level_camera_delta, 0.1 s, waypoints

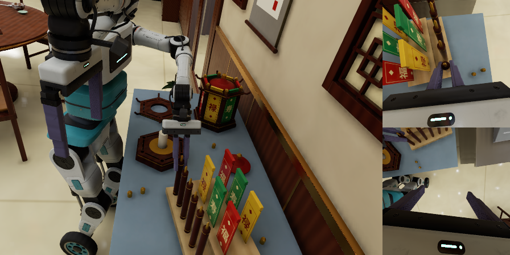R -181 364 460, 0 100 0, -19 0 -98, 128. L 60 665 699, 10 86 -49, -98 0 -19, 20. Base. Camera 834, 8 57 82, 99 -15 0

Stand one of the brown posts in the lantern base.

R500500500 L500479500501501499480 B500500500
